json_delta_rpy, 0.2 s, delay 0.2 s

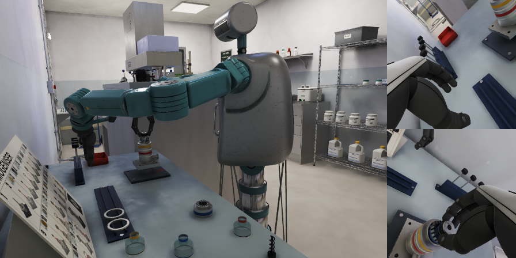R 443 157 188, 0 0 -100, 89 46 0, 21, tips 14 29 124, 25 65 125, 5 64 125. L 498 432 153, 0 0 -100, -71 71 0, 52, tips 15 -13 125, 24 -80 126, 7 -80 126. Base. Camera -109 1109 393, 32 -93 -18, -95 -32 -3

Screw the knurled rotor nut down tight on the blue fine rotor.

{"right": {"position": {"x": 0.5, "y": -0.5, "z": -0.4}, "rotation": {"roll": 0.1, "pitch": 0.2, "yaw": 16.9}, "grip": 0.26, "thumb": {"thumb_x": 0.0, "thumb_y": -1.6, "thumb_z": -0.1}}}
